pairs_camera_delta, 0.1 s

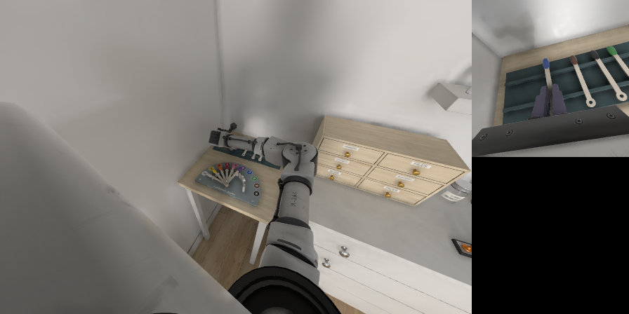R -10 -72 890, 31 4 95, 90 30 -31, 9. Camera 1418, 0 -72 -70

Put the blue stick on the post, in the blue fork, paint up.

position x=-2 y=+8 z=-41 rotation rx=+0.0 ry=+2.9 rz=+2.8 grip=-9
